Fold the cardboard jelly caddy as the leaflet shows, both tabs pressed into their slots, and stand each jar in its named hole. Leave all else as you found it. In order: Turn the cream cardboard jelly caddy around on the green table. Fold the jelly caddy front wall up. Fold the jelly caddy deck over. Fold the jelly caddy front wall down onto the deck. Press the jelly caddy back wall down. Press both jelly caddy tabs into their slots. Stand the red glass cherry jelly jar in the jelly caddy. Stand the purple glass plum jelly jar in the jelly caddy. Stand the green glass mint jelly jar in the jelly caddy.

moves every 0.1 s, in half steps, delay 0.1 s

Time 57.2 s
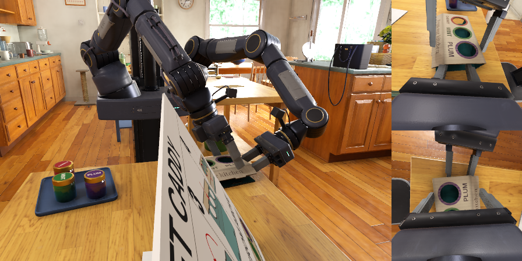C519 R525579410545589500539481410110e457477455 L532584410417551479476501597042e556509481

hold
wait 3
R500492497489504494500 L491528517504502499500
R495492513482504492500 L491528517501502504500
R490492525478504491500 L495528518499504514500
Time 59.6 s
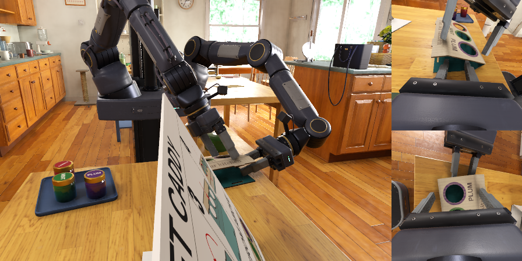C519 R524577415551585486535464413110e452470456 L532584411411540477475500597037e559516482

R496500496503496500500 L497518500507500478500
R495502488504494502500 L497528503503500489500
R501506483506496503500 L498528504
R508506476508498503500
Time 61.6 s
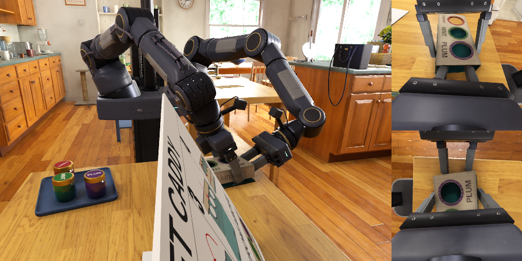C519 R526583408537590522541505409098e461495449 L531584410417551477474501597038e557508481

R500508494497502500490
R500506494497502500490
hold
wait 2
R500508494496502498490 L500528508501502504500
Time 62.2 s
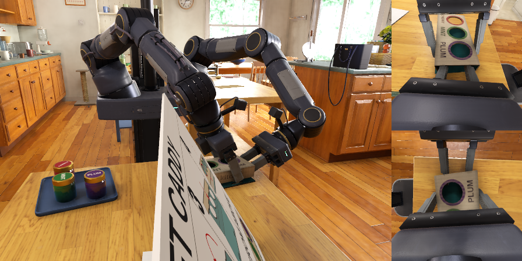C519 R526584408537590522541506409094e461495449 L531584410417551477474501597038e557508481

R500512494 L504528510500502511500
R500518494 L507528510498500515500
R499524496497502500500 L505528509498500515500
R499522496 L502528509500500508500
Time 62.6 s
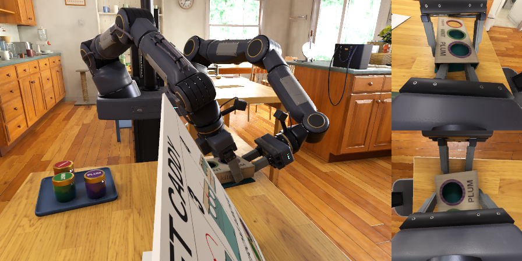C519 R526584408537590523541506409094e461495449 L532584410412541476475501597037e558514482

L498528507503500500500
hold
hold
L503512506502500496500
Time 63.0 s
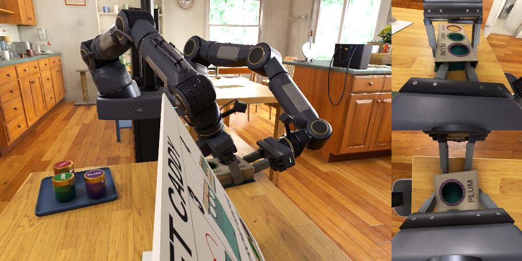C519 R526585408537590523541506409094e461496449 L533584410409535476474501597037e559519482

L511498506500500500500
L529492508
L543486512502500496500
L538474509508496488500
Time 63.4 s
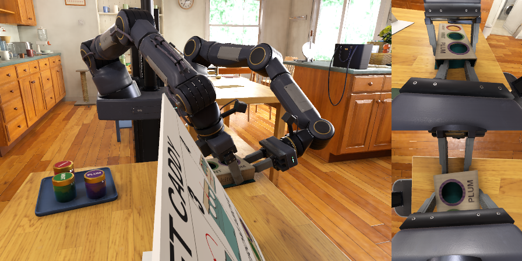C519 R526585408537590523540507409094e461496449 L535584411409534476474501597037e560519484

R499516499 L520462501516490479500
L497452494518492475500
L482452492517498477500
R499516499494500500500 L469468487511502485500e467450482
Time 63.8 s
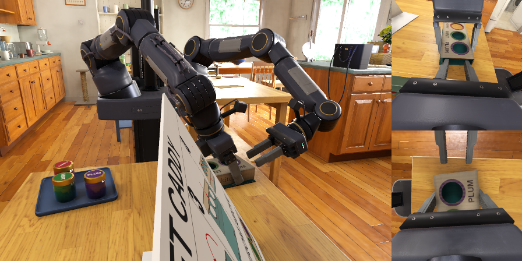C519 R526585408537590523540506409094e461496449 L540577412416548475469496595037e561505485

R497516497493500498500 L461490484
R497516497493500498500 L469512487
R499516496493500498500 L485524495
L494528500
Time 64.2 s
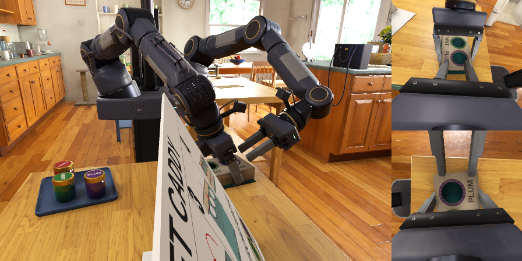C519 R526585408537590521540505409094e461495449 L534574409419554478470493595037e555499482

L499524501
L499522501
R499514499
hold
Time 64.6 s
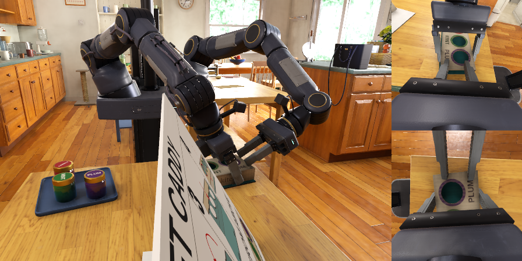C519 R526585408538590521540504409094e461495449 L534576409418553477470495595036e556501481

hold
R497506500497500500500
R497498503500500500516
L498520504
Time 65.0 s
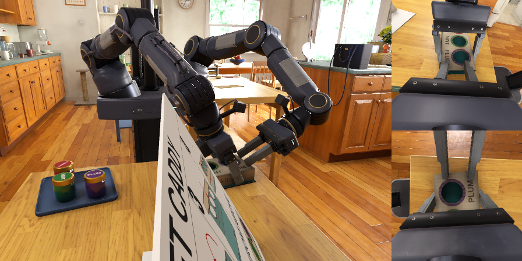C519 R526585408538590521540504409094e461495449 L534576408418552477470495595035e556502481

hold
hold
R493494498 L498514504
R471462489 L505492506503500497500
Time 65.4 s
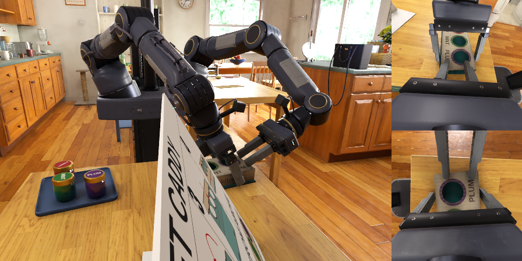C519 R525585408538590521540504409110e460494449 L534576408418552477470495595036e556502481

R447430484 L512470513501498499500
R435420500 L520456533499486496500
R431430523500502500489 L525460556499474490500
R416446515500516500500 L528464569500468489500
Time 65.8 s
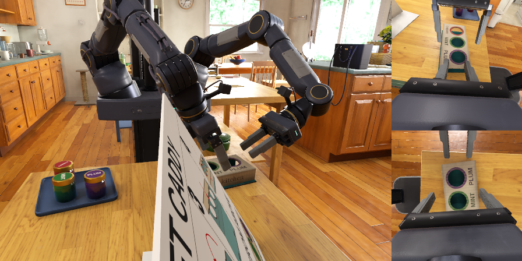C519 R515572406538590520540504408110e454482450 L537571413421554472464496593037e558494485

R403464495500532500477 L526468566500468489500
R390476478499540501500 L527472565500468489500
R386478477499542501467 L526474563502470490500
R383482477500544500500 L515484540502480493500
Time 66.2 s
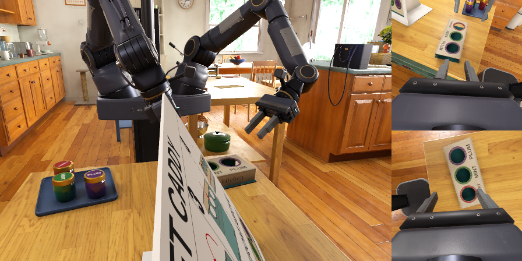C519 R494564405541591510518503402089e441465453 L544564427435560454442499582037e561472501

R383486477500546500489e447460516 L504494516
R383492477499544501500
R383494477499544501497
R382500478497544500500
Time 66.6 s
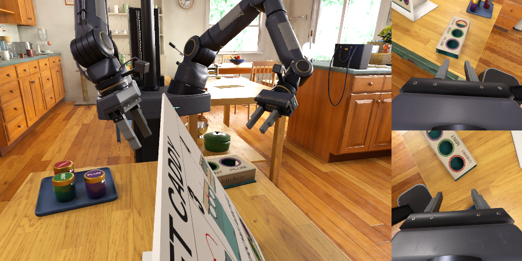C519 R469562400542591495484502401068e429456457 L545563430439562450437500578037e561467506

R386504480497542500500 L497498500
R382508478499542501500
R385512478499542501500
R383514480499544501500
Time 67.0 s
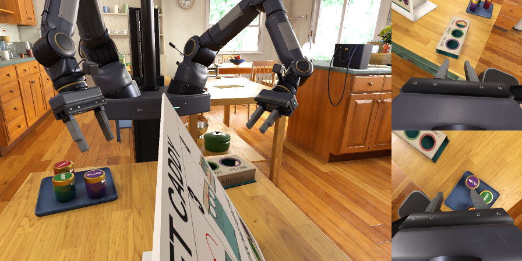C519 R445563395538590481455501411068e417452458 L545563430439562451437500578037e561467506

R390512481499540501500
R434506490500524500500
R473502497
R499500501
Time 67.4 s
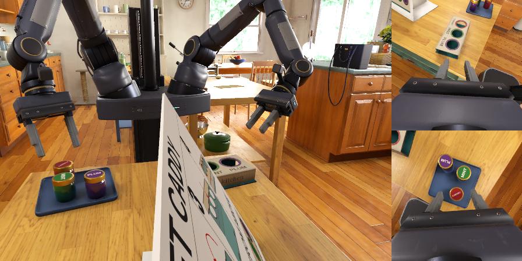C519 R427565391533590472435500424068e410452458 L545563430439562451437500578037e561467506

hold
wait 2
R501498501
hold
hold
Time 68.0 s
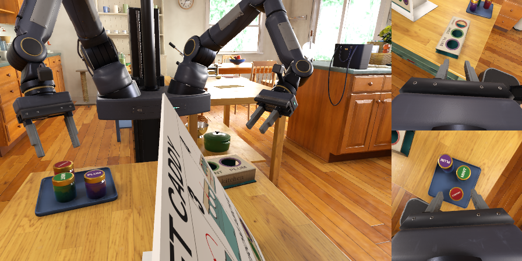C519 R427565391533590472435500424068e410452458 L545563430439562451437500578037e561467506

hold
R501522501
R501542501
R501552501
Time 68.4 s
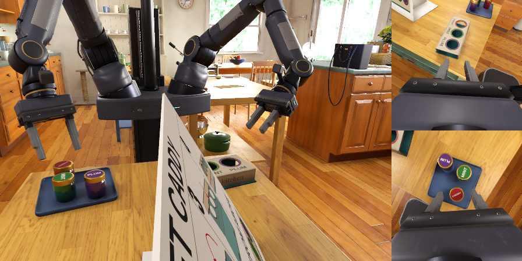C519 R427568391533591473435500424068e410453457 L545563430439562451437500578037e561467506

R500546503
R500530503
hold
L500498503
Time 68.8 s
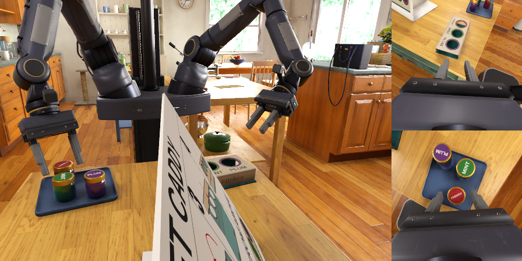C519 R427576391533590473435500424068e408458452 L545563430439562451437500578037e561467506

R500498503500500500467
hold
hold
hold
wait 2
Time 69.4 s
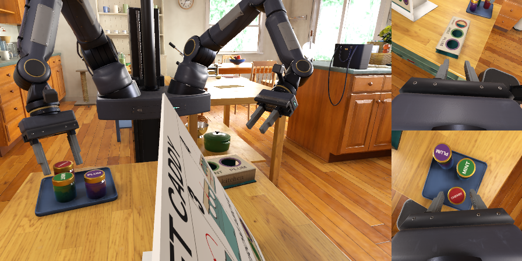C519 R428576391533591473435500424056e408458452 L545563430439562451437500578037e561467506

hold
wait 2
R499498501499500499490
hold
hold
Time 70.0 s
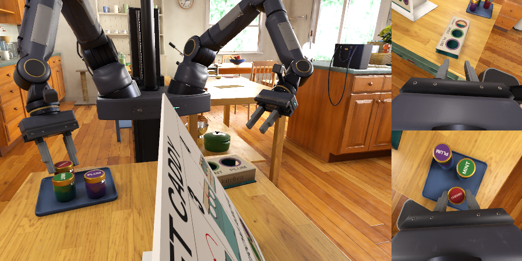C519 R428576391533590472435500424042e408458452 L545563430439562451437500578037e561467506

hold
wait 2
R500456500
R504416502
R531408504499494501500
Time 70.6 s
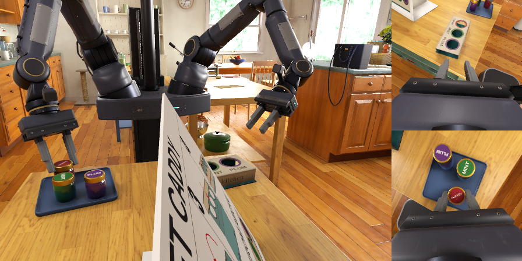C519 R427573391533590472435501424042e408456453 L545563430439562451437500578037e561467506

R561426507500488500500
R590452507500482500500
R610474507500478500500
R614488509500476500500
